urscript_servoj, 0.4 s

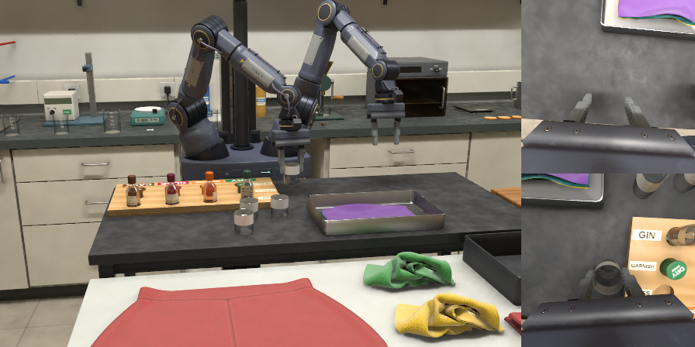R joints -40 48 9 96 -34 50 63, 392 108 89, 14 1 -99, 13 -99 0, 48. L joints -22 3 -55 111 -11 49 -29, 356 422 156, 17 0 -99, -1 -100 0, 59. Torso joints 535. Base. Camera 2005 -222 550, -95 14 -28, 15 99 -1
servoj([-0.6999, 0.8413, 0.1551, 1.6740, -0.5948, 0.8781, 1.0986]) # right
rq_move(143) # right
servoj([-0.3755, 0.0546, -0.9536, 1.9350, -0.1966, 0.8465, -0.5085]) # left
rq_move(117) # left
set_torso([0.535])
set_base([0.000, 0.000, 0.0000])

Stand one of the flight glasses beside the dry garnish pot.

servoj([-0.6703, 0.6555, 0.1491, 1.9085, -0.5941, 0.8249, 1.1021]) # right
rq_move(149) # right
set_base([0.000, 0.000, -0.0001])
